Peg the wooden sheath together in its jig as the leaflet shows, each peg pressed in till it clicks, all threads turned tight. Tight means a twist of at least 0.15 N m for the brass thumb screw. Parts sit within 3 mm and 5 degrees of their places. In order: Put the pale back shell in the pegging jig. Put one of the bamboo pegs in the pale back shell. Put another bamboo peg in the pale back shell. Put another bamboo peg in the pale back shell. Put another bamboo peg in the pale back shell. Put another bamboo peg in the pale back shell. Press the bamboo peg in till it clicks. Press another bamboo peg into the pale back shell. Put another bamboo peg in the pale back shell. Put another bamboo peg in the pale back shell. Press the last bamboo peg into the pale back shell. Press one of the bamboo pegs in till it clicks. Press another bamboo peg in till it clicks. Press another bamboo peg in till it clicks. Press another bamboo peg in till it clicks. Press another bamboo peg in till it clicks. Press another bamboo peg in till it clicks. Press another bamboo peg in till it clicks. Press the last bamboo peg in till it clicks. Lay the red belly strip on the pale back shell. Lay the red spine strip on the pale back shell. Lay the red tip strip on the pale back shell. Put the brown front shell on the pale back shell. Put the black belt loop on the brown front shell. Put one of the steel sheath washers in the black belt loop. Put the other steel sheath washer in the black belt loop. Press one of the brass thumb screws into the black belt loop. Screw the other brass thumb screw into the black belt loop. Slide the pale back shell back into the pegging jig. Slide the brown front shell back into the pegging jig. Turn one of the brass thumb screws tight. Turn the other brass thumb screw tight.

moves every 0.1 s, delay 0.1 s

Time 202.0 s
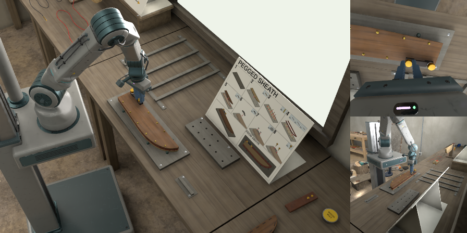C549 R452835564500600500427500568018e441703517

R500502500500544501500
R500502500500556501500
R500502500500558500500
R500502500500559500500
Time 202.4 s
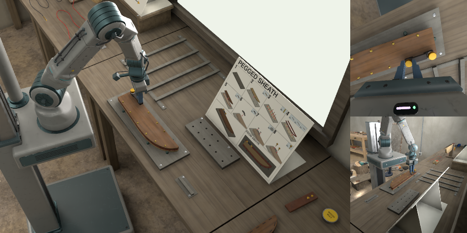C549 R452835564499600500479500598018e438701521

R500502500500559500500
R501502500500559500500
R501502499500558500500
R500502499500559500500
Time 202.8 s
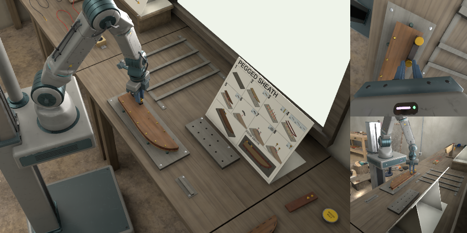C549 R452835565500600501558500581018e434697530

R500502499499559500500
R500502499499559501500
R500502499500558501500
R500502499500558501500
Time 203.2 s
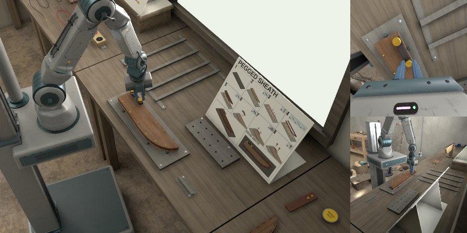C549 R452835565500600500599500512018e429696537

R500502499500559501500
R499502499500559501500
R499502499500559501500
R499502499499558501500
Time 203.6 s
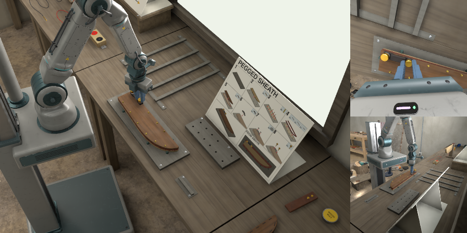C549 R452835565500600501576500435018e426695543

R499502499499558501500
R499502499500559501500
R499502499500559500500
R499502499500558500500
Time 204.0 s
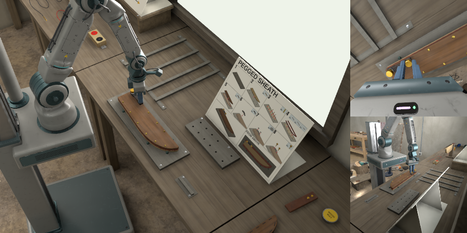C549 R452835564500600500504500400018e422695549

R499503499500558501500
R499503500500559501500
R499503500500559501500
R499503500500559500500
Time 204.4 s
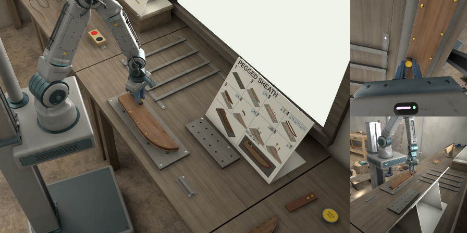C549 R452835564500600500429500429018e419695555

R499503500500558500500
R499503500500558501500
R499503501500559501500
R499503501500559501500
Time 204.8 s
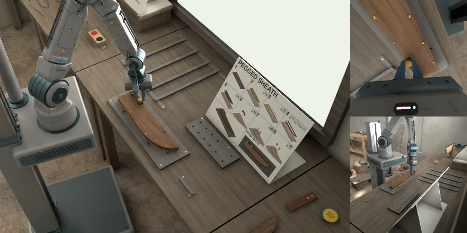C549 R452835564500600501400500504018e415697562

R499503501499558500500
R500503501500558500500
R500503500500555501512
R500503500500536501500
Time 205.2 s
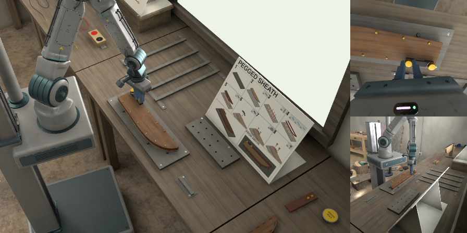C549 R452835564500600500435500576020e410699570

hold
hold
R500499500500497499503
R500499501500479499500
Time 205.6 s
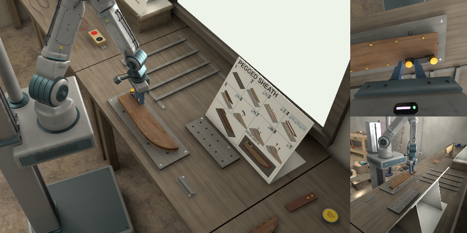C549 R452836564500600500453500588033e409701574

R500498500500458500500
R500498499500448500500
R500498500500446500500
R500499500500446500500
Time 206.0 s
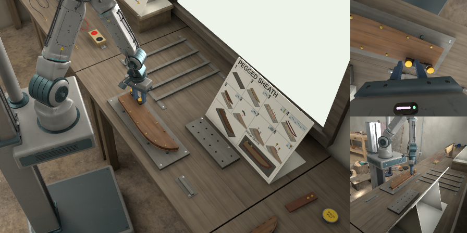C549 R452835564500600500412500548033e411699569

R501499500500445500500
R501500500500446500500
R500500500500446500500
R500500500500446500500
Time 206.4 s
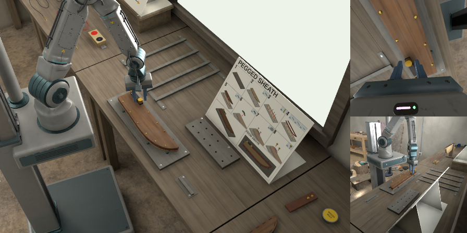C549 R452835564500600500404500472033e415696562

R500500499501446500500
R500500500501446500500
R500500500500446500500
R500500500500446500500
